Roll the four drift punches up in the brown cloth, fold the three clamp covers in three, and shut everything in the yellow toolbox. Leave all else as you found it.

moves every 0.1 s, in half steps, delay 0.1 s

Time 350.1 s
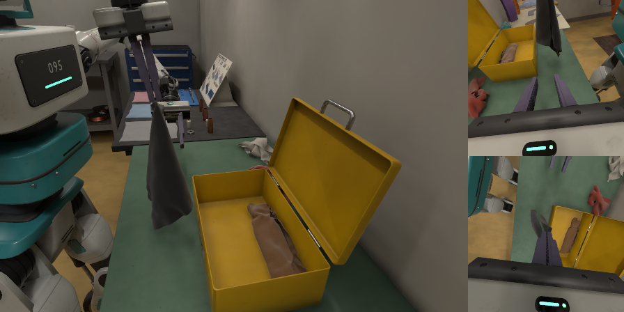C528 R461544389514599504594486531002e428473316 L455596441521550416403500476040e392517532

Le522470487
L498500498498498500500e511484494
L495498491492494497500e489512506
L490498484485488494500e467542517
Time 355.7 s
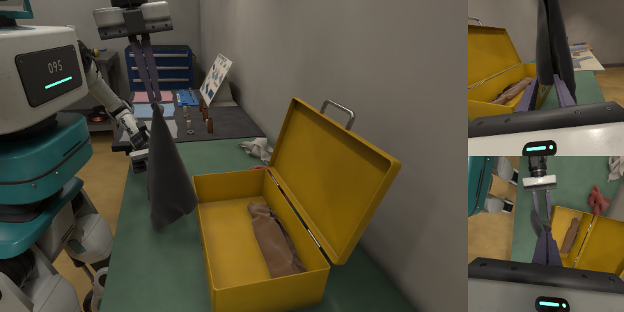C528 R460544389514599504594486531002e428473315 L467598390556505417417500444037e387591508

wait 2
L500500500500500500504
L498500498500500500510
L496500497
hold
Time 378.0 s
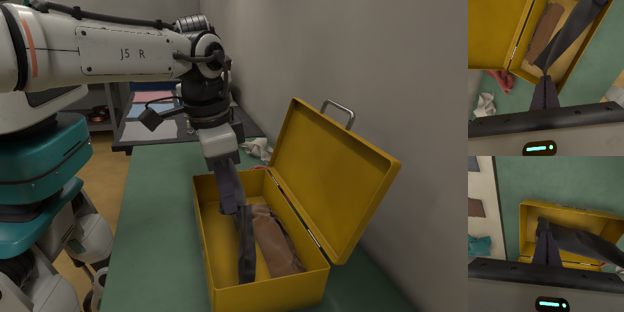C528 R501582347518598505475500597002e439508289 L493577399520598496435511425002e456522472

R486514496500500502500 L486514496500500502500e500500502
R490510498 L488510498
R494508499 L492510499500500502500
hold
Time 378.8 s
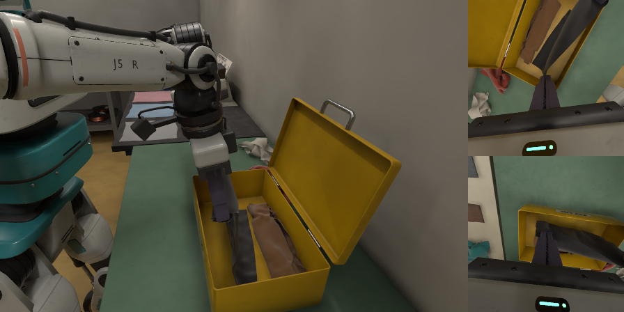C528 R499585346517598504475500597002e438509287 L490580399519598496435510425002e456523473

hold
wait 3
R500504500 L500502500
R502508500
R504512503 L500504500
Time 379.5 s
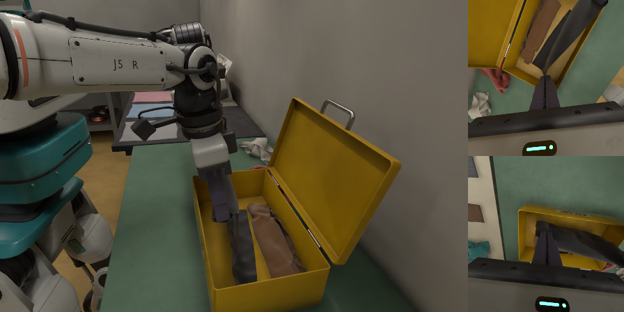C528 R499585346517598504475500597002e438509287 L490580399519598496435510425002e456523473

R506516503 L500506500
R506520503 L500508500
R508520503 L500506500
R508520503 L498506500
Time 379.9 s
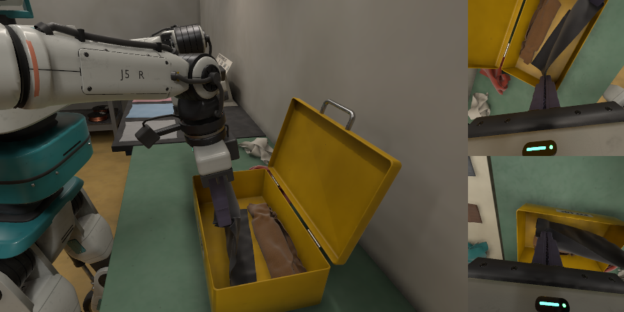C528 R500589347517598504475500597002e440510288 L490582399519598496435510425002e456524473

R506522503 L498508500
R506520503 L500508500
R508516503 L500506500
R506514501
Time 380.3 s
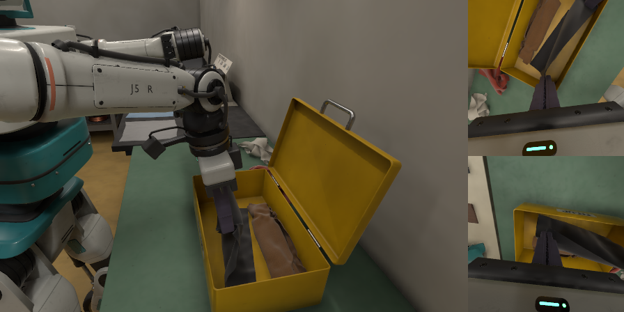C528 R501593348517598504475500597002e441512289 L490583399519598496435510425002e456525473

R502510500 L500502500
hold
hold
R502500500
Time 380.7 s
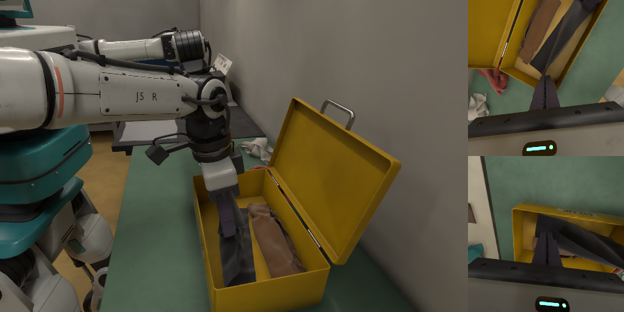C528 R502595348517598504475500597002e442513289 L490584399519598496435510425002e456525473

hold
hold
hold
hold
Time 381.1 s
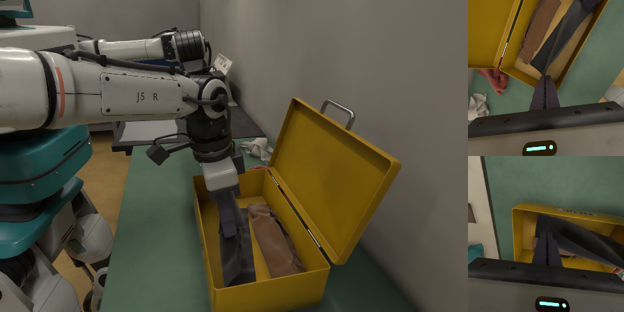C528 R502595348517598504475500597002e442513290 L490584399519598496435510425002e456525473

R498502502500502500500 L502502502
R498504502 L505506505
R498508502500504502500 L507510507
R495510503499506504500 L509510507
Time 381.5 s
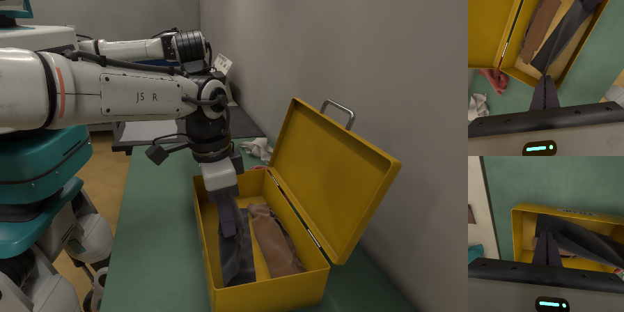C528 R502596348517598504476500597002e442513290 L491584399519598496435510425002e456526473

R495512503500508502500 L513512510
R495514503502508502500 L515514510
R495514503501506504500 L515514508
R497512504499508504500 L515514508
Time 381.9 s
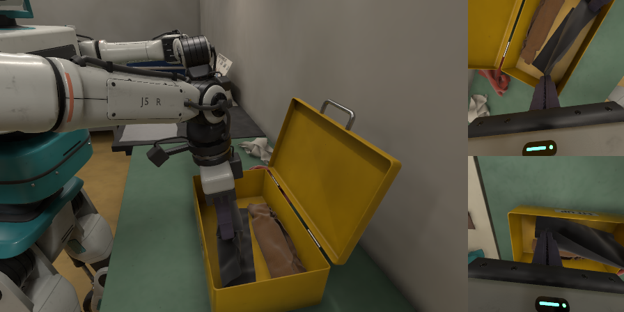C528 R501598349515599504482499598002e443514291 L493587401519598496435510425002e456527474

R499512506500508502500 L515514506
R499514506500508502500 L516514504
R499514504500508502500e507500509 L516514502
R499514504502506502500e507500509 L516514502
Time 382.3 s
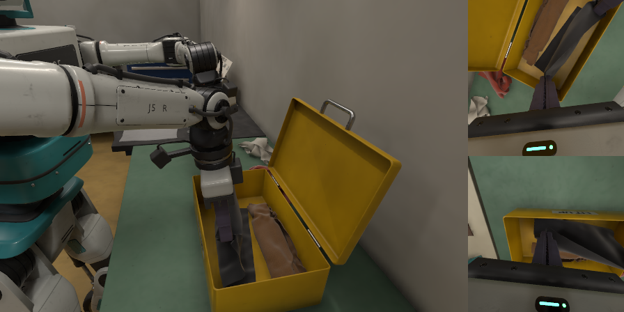C528 R500601350513599503488499599002e445515292 L497590402519598496435510425002e456529474

R499512506502506502500 L514512504
R499512504499506504500 L512512504
R500510502500504502500 L510510504
R500506502500504500500 L508506501
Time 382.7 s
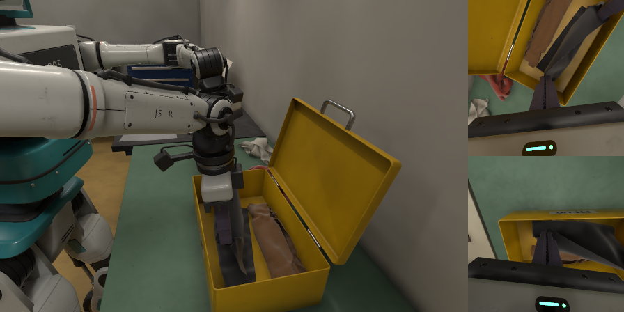C528 R500604351511599503493498600002e447516294 L500593403519598496435510425002e456531474

L504502501
hold
hold
R502494498500496500500 L498490498
